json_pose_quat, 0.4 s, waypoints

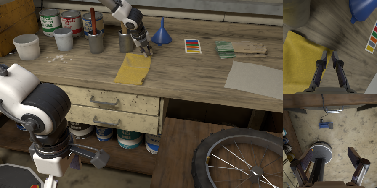R 679 -247 119, 0 0 -100, 0 -100 0, 96. L 696 572 28, 21 41 -89, 82 42 39, 15. Camera 910 -545 619, -17 79 -59, 98 21 0
{"right": {"position": [0.679, -0.247, 0.119], "rotation": [0.001, 1.000, -0.001, -0.001], "gripper": 0.096}, "left": {"position": [0.696, 0.572, 0.028], "rotation": [0.008, -0.484, -0.842, -0.236], "gripper": 0.015}}

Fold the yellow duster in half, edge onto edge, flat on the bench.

{"right": {"rotation": [0.001, 1.000, 0.000, 0.000]}, "left": {"position": [0.709, 0.583, 0.031], "rotation": [0.008, -0.484, -0.842, -0.237], "gripper": 0.016}}
